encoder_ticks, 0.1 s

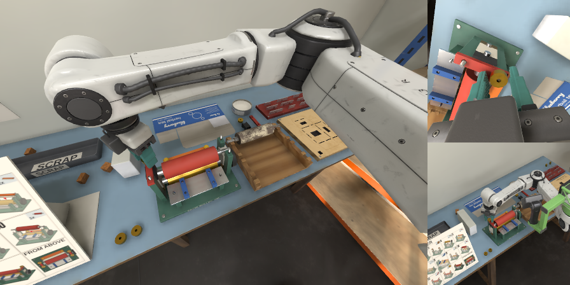R joints 21 94 -89 113 94 -90 -31, 781 235 159, 0 0 -100, 84 54 0, 34. Torso joints 357. Base. Head -25 50. Camera 512 162 474, 58 -27 -76, -43 -91 0
2286,3115,1037,3332,3116,1030,1700,34,357,0,0,2048,1762,2615

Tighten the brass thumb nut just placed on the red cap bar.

2286,3103,1046,3333,3109,1018,1395,34,357,0,0,2048,1762,2615
